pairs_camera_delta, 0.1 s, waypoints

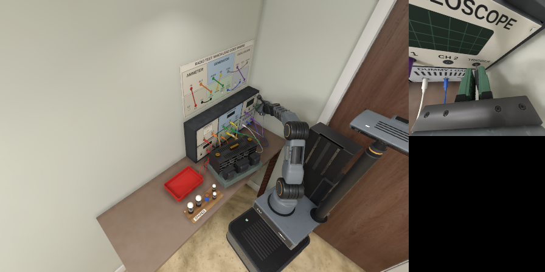R 393 -214 1475, -38 -22 90, 61 -79 7, 10. Base. Camera 1039, 1 -73 -68

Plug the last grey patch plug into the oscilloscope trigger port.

position x=-2 y=-2 z=+2 rotation rx=+0.0 ry=+0.2 rz=+0.2 grip=-10 | base forward=+0 left=+0 turn_left=+0.0
